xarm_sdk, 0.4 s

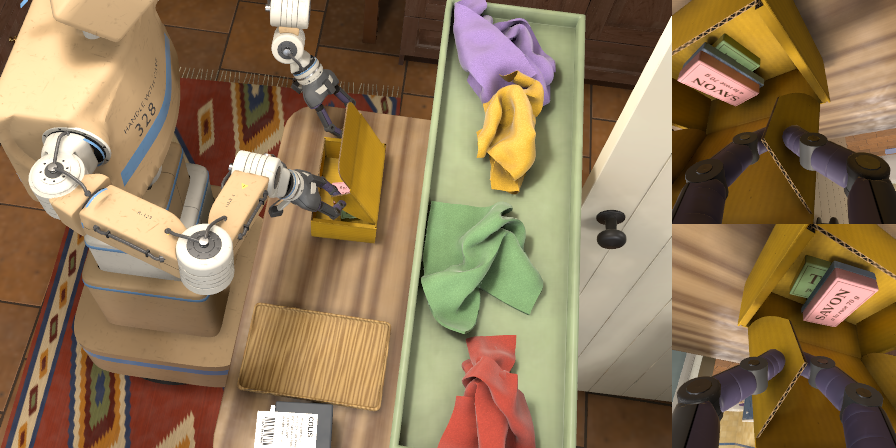R 485 -88 139, 58 31 -76, -48 88 0, 0, tips 0 -7 145, 0 9 147. L 482 93 139, 59 -29 -76, 44 90 0, 0, tips 0 7 145, 0 -9 147. Base. Camera 584 -960 1646, -6 48 -88, 99 14 1
right.set_servo_cartesian([484.9, -88.4, 138.6, -179.9, 41.0, -151.4])
right.set_gripper_position(0)
right.move_thumb(0.0, -7.3, 144.8)
right.move_index(0.0, 8.7, 147.2)
left.set_servo_cartesian([481.8, 93.0, 138.6, -179.9, 40.9, 153.8])
left.set_gripper_position(0)
left.move_thumb(0.0, 7.1, 144.9)
left.move_index(0.0, -8.8, 147.5)
base.move(0.0, 0.0, 0.0)

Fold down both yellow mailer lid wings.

right.set_servo_cartesian([467.8, -88.5, 103.1, -179.8, 47.7, -150.4])
right.set_gripper_position(1)
right.move_thumb(0.0, 2.3, 140.9)
right.move_index(0.0, -8.7, 138.1)
left.set_servo_cartesian([464.5, 92.2, 102.8, -180.1, 47.3, 152.7])
left.set_gripper_position(3)
left.move_thumb(0.0, -2.0, 141.2)
left.move_index(0.0, 8.0, 139.2)
